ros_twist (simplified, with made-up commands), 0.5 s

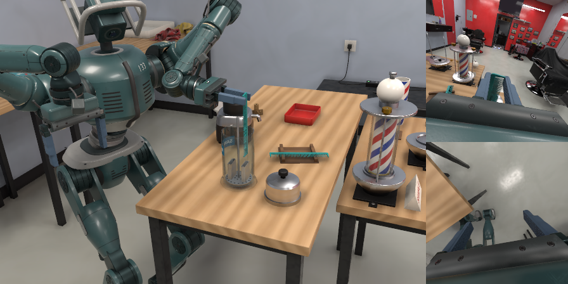R 390 -310 230, 0 0 -100, 0 -100 0, 110. L 505 114 262, 92 37 -11, 37 -93 -1, 28. Base. Camera 1222 -668 644, -66 61 -43, 69 72 -4

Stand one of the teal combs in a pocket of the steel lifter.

right_twist: {linear: {x: 0.000, y: 0.000, z: 0.000}, angular: {x: 0.00, y: 0.00, z: 0.00}}
right_gripper: {position: 0.110}
left_twist: {linear: {x: 0.000, y: 0.000, z: -0.103}, angular: {x: 0.00, y: 0.00, z: 0.00}}
left_gripper: {position: 0.000}
cmd_vel: {linear: {x: 0.000, y: 0.000}, angular: {z: 0.000}}
